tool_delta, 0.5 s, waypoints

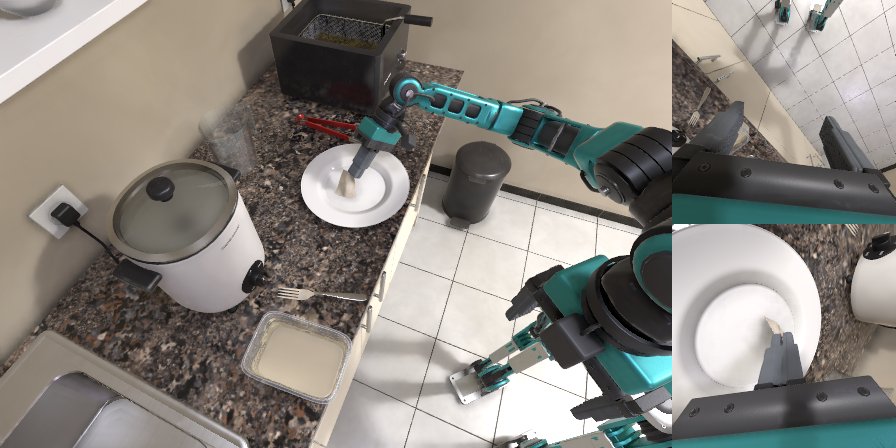R 12 636 577, -52 77 -38, -62 -64 -45, 1. L 203 396 95, 0 100 0, 36 0 -93, 94. Camera 709, -5 83 56, 100 6 0

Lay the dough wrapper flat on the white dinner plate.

R504467496500500500521
